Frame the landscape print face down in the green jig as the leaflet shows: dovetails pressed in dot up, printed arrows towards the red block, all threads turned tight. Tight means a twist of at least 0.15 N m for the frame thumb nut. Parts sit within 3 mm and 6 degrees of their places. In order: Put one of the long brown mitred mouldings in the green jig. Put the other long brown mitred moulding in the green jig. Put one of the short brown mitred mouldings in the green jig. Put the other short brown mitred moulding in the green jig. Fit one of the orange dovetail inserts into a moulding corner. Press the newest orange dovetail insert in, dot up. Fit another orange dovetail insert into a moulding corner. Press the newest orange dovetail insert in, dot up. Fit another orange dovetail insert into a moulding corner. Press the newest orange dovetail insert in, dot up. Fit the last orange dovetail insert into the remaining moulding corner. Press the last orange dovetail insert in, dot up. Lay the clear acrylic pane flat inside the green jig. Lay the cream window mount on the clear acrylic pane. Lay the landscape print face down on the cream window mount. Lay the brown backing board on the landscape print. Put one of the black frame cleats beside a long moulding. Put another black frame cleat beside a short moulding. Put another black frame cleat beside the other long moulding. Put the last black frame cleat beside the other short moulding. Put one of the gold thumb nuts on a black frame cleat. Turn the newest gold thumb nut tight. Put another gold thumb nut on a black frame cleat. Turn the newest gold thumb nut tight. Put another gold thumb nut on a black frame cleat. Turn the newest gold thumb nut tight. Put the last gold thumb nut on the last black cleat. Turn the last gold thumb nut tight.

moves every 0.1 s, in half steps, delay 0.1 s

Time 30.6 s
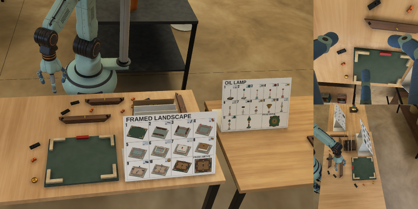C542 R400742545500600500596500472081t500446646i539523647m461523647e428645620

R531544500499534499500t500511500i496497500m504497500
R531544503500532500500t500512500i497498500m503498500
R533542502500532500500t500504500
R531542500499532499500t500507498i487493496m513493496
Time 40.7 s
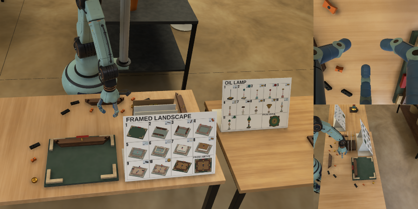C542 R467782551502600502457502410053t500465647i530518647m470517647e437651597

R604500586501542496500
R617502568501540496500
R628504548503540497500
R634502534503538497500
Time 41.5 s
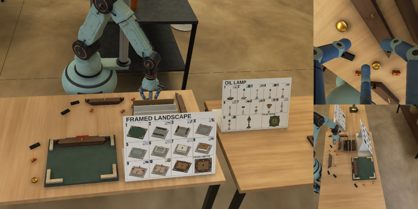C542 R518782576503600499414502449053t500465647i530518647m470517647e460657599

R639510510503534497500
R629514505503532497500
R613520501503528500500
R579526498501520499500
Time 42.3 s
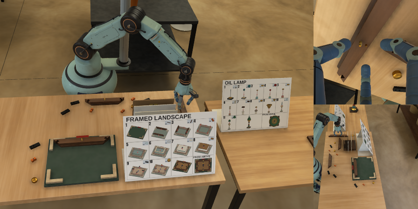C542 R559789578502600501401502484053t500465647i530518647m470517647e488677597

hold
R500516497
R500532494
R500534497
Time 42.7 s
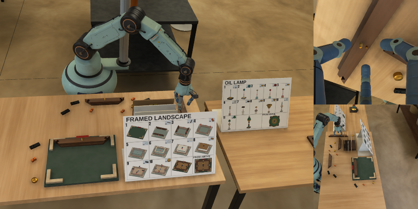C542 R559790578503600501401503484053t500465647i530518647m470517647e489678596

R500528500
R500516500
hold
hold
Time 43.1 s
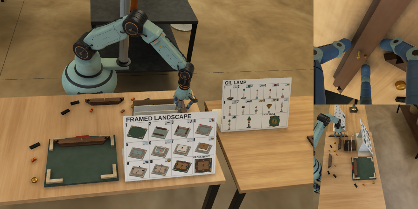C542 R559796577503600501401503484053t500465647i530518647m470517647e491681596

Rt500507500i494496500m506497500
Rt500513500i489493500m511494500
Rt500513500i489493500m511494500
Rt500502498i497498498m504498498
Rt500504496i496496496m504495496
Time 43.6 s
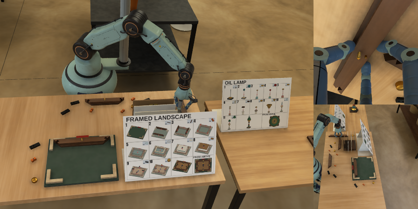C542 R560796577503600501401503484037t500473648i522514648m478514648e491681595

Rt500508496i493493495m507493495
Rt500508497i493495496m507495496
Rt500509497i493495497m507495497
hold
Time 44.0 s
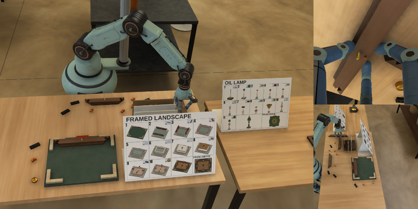C542 R559796577503600501401503484033t500472646i519513645m481513645e491681595

hold
R497476500
R496446499499496499500
R486414494496486499500
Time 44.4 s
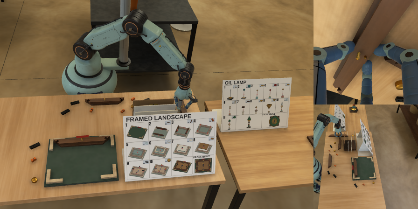C542 R559795577503600501401503484030t500472646i517513644m484513644e490680596

R475394488494476497500
R462384481493468496500
R452384471493462496500
R440392461493460499500
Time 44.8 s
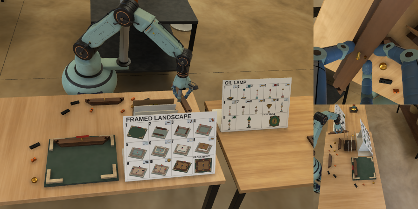C542 R554773575506600497405505468030t500472646i516513644m484513644e478667599

R431404453493460499500
R421422440493462499500
R412438430493466499500
R405456423494468500500
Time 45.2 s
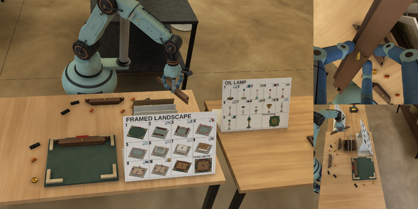C542 R540752564510599494419505441030t500472646i516513644m484513644e460656600

R402474420494470503500
R399490417494474503500
R400498416496476501500
R402506417497476503500
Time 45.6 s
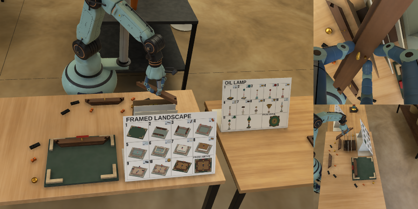C542 R518745547512599493435502424030t500472646i516513644m484513644e446651600

R400510416497476503500
R400516416497476503500
R400518416496476504500
R403522416496474504500
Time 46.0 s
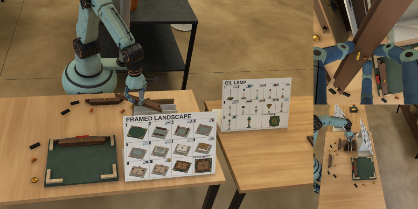C542 R496747529513599494450501413030t500472646i516513644m484513644e440651597

R406528413496474504500
R410538412496472507500
R416544412496472507500
R420554410497472508500
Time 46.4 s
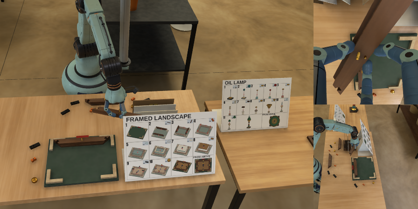C542 R475753510512599494469498405030t500472646i516513644m484513644e438655588

R427560409498470510500
R434566405498470510500
R440568402497472508500
R444566400497476508500
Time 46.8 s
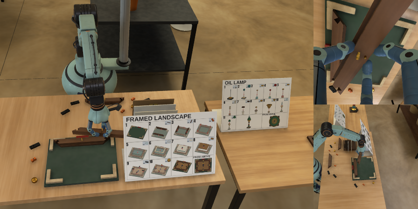C542 R459766490507600496491496400030t500472646i516513644m484513644e437666570

R446562399498478510500
R451560402500478508500
R457560408500482506500
R471552433499488504500
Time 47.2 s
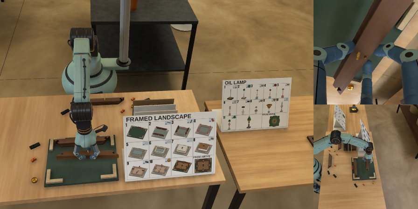C542 R446779469502600497510497401030t500472646i516513644m484513644e435685552

R485540462497492503500
R496522482
R500508494
hold
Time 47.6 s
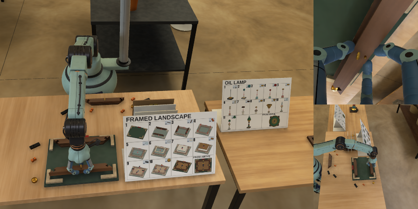C542 R442788459501600497516497401030t500472646i516513644m484513644e433699544

hold
hold
hold
R501504499501500501500
R503510497503500503500
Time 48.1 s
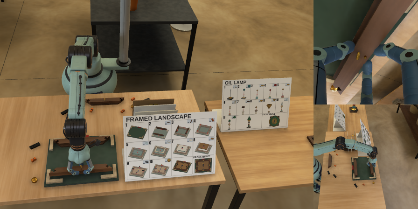C542 R442788459501600496516496401030t500472646i516513644m484513644e433699544

R503516497
R501516499
R500516500
R501514499i497494498m503494498
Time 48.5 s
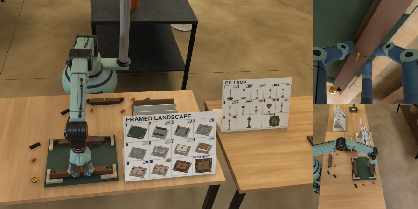C542 R442791458499600498516498401030t500472646i516513644m484513644e434702543

R500510497
R500506497
R500502497
R501500496
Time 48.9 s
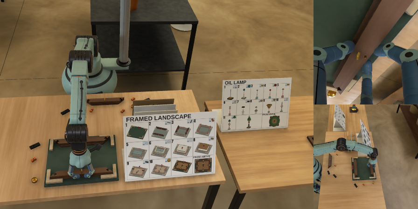C542 R442793458499600498516498401030t500472646i516512644m484512644e434703542

hold
hold
Rt500507498i498497499m503497499
Rt500502500i499499500m501499500
Rt500499500i501500500m499500500
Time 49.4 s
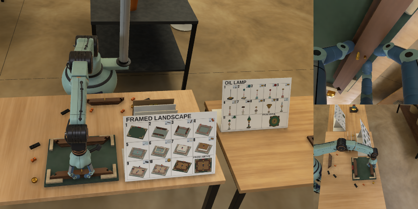C542 R442793457499600498516498401030t500472646i516512644m484512644e434704542

Rt500497500i503501500m497501500
Rt500495500i505502500m495502500
Rt500494499i511504501m489504501
Rt500497500i510504502m490504502
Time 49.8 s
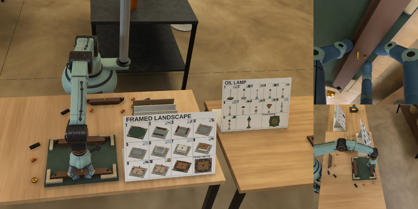C542 R442793457499600498516498401038t500467647i520514644m480514644e434704541

Rm492503502
Ri504501501m496501501
R500498500
R500496500m499500500
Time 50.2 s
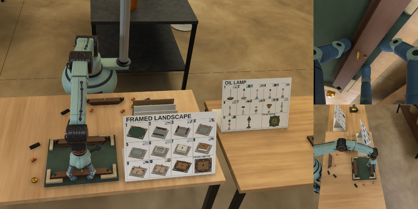C542 R442793457499600498516498401052t500465647i529517646m471517646e434704542

R500496500
R500496500
hold
hold
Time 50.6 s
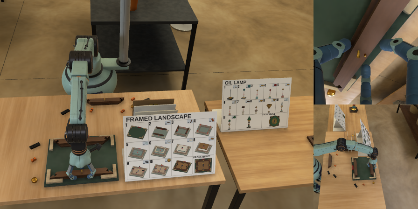C542 R442793457499600498516498401053t500465647i529517646m471517646e434704542

hold
R501476504
R506452511
R519442543
R533444574501500499500
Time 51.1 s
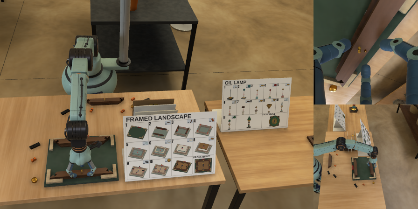C542 R443787458499600497516498401053t500465647i529517646m471517646e434700543

R546442598500500497500
R553448611500500497500
R556448616
R554450615501500499500
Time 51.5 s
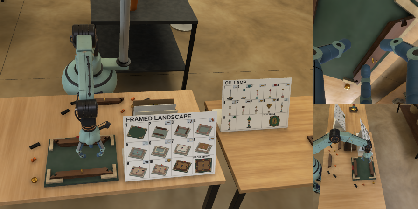C542 R452775478501600496516496401053t500465647i529517646m471517646e437677559

R556450616501500496500
R557450618
R557452618
R556454616501502499500
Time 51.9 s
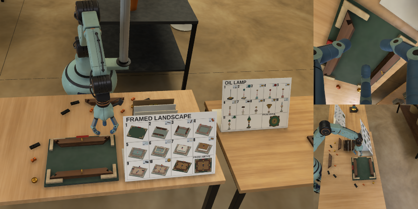C542 R465764503503600496516495401053t500465647i529517646m471517646e439660579

R557456615
R558458616503500497500
R563464618
R565474618503500497500
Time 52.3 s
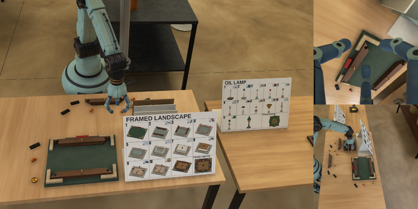C542 R477755529503600495516494401053t500465647i529517646m471517646e436650598

R573494614
R580516607
R587546588503502500500
R590572569504504501500
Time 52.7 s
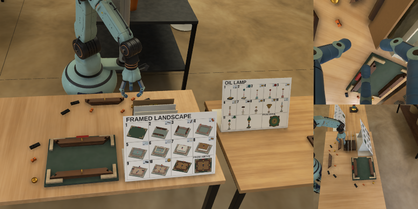C542 R493753554504600495515494401053t500465647i529517646m471517646e434647608

R591590547506504503500
R590598529506502503500
R588600515504502501500
R581596505503502500500
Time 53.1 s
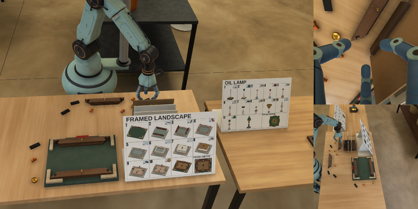C542 R512771565501600497513497401053t500465647i529517646m471517646e452653599

R558580499503502500500
R534560497
R517532497
hold
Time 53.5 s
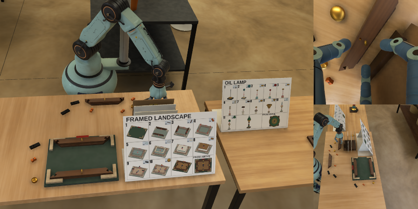C542 R524788566499600499512500401053t500465647i529517646m471517646e468664592

R500502500500500500500
R500500500
hold
hold
hold
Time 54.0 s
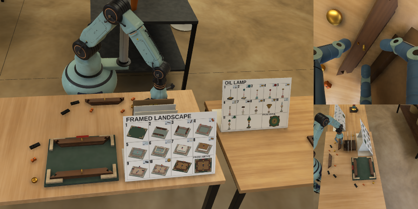C542 R525789565499600499512500401053t500465647i529517646m471517646e469664592

R500516500
R501532499
R501534499
R500526500
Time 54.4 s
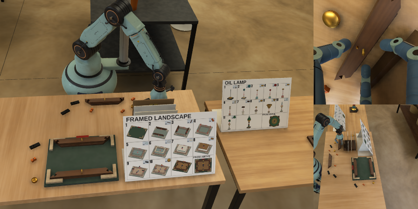C542 R525794565499600500512500401053t500465647i529517646m471517646e471666591

R500514500
hold
hold
Rt500506500i496497500m504497500
Rt500512500i491494500m510494500
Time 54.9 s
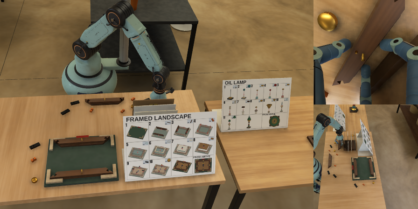C542 R525796565499600499512500401053t500465647i529517646m471517646e473668590

Rt500512500i490494500
Rt500502500i499500500m501499500
Rt500502497i499498498m501499498
Rt500506496i495495496m505496496
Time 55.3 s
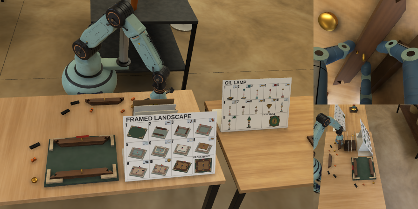C542 R525796565500600499512499401039t500472647i523514647m477514647e473668590

Rt500508496i493494496m507494496
Rt500508498i494495498m506495498
Rt500509498m505495499
Ri497495499m503495499
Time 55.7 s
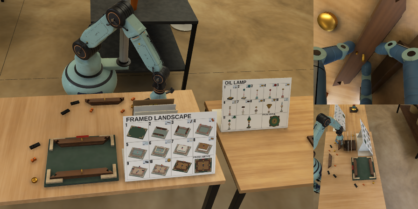C542 R525796565500600499512500401034t500472646i520513645m480513645e473668590

Rt500509497i497494498m503494498
R499496501
R497476500
R490452501499502499500
R469428503497510494500i498493499m502493499
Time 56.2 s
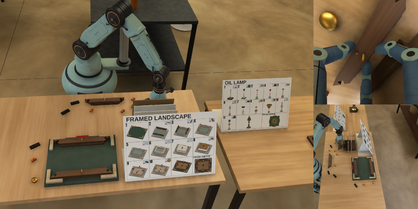C542 R525794565499600499512499401034t500472646i520513645m480513645e472667590

R445412504497516491500
R428404501499520490500
R419402498499524490500
R417402489499530490500
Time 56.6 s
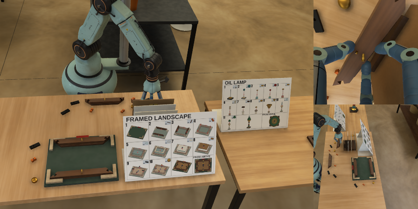C542 R514776566506600497501497400034t500472646i520512645m480512645e454654598

R417408478500532489500
R413420460503538489500t500509497i499493498m501493498
R411434441504544490500
R414460421506548492500
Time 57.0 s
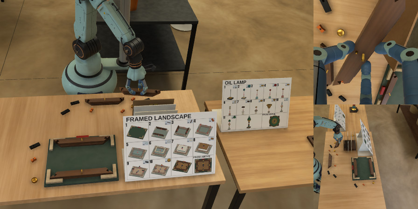C542 R496756561514599494476498403034t500472646i520512645m480512645e431646611

R416484406509552494500
R425508397510554499500
R432526393510554499500
R440542393508552500500
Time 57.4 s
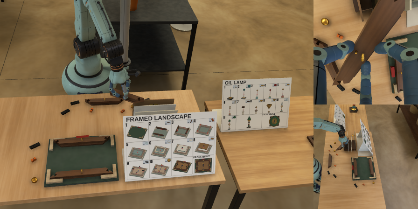C542 R478752542517598495442506419034t500471647i520512645m480512645e429646611

R444554392510550502500
R453562392510548504500
R461568392508546506500
R476570392508544509500
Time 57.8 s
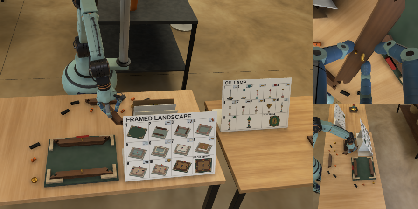C542 R466762519515599497416511447034t500471647i520512645m480512645e434653591

R491572394507542510500
R511570400507534513500
R525566408504528516500
R526558435500518511500
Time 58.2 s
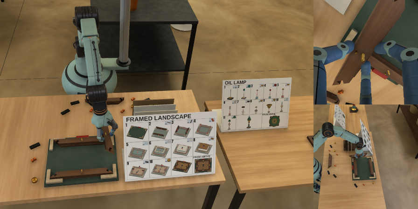C542 R463777497508600501404507475034t500471647i520512645m480512645e439668568

R517546463499510507500i500494499m500494499
R507526485
hold
hold
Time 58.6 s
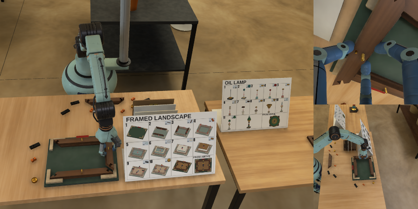C542 R467787488501600501401501484034t500471647i520512645m480512645e444679559

hold
R500504500
R497510500
R497512500
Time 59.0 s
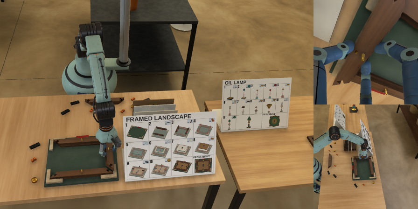C542 R467787488501600501401501484034t500471647i520512645m480512645e444679559

R496512499
R494508500
R493506499
R496508499
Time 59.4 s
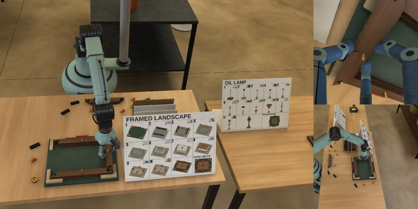C542 R466790487501600501401501484034t500471647i520512645m480512645e444680558

R499514499
R500514500
R501512501
R501510501503502500500
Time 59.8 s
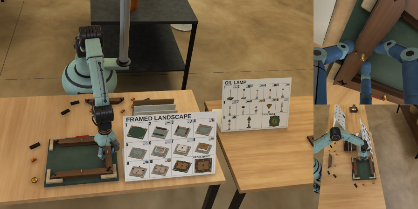C542 R465792487501600501401501484034t500471647i520511645m480512645e444681557

hold
R500502500500500500500
hold
hold
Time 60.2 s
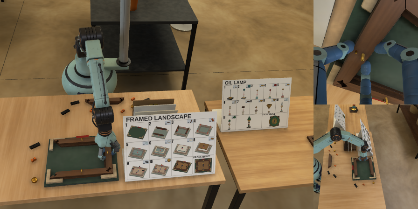C542 R465793487501600501401502484035t500471647i520512645m480512645e444682556

Rt500508497i500496499m500496499
Rt500503499i500499500m500498500
Rt500499500i501501500m499501500
Rt500497500i503501500m497501500
Rt500495500i505502500m495502500
Rt500494500i509504501m491504501
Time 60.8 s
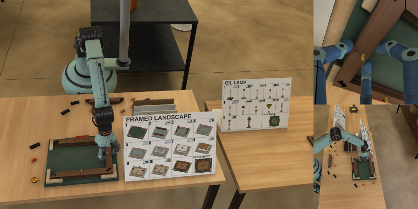C542 R465793487501600501401502484039t500469647i522513645m478513645e444682556

Rt500497500i507504501
hold
Rt500501500i503502501m497502501
R500500500
R500498500i502502501m498502501
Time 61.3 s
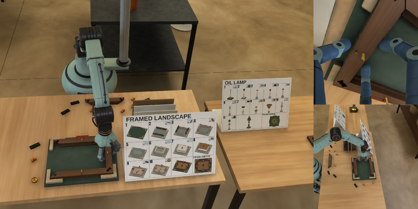C542 R466793487501600501401502484052t500465647i529517646m471517646e444682556

R500496500i502502501
Ri501501500m499500500
R500498500i500499500m500499500
hold
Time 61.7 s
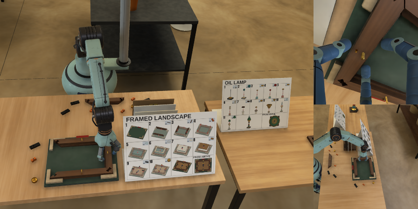C542 R466793488501600501401502484055t500465647i531518647m469517647e444681556

Ri499499500m501500500
hold
R500498500
R500484500
R500466500
R500450500
R500442500500500503500
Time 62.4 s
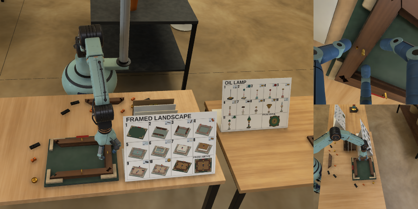C542 R466789487501600501401502484053t500465647i530517647m470518647e444680558

R500450500
R501464499499500501500
R501480499
R500494500
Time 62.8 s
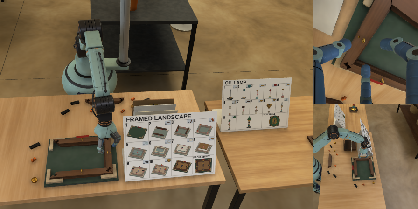C542 R466778487500600500401500484053t500465647i530517647m470518647e443675561

hold
hold
B499500500
B492495500
B479487500
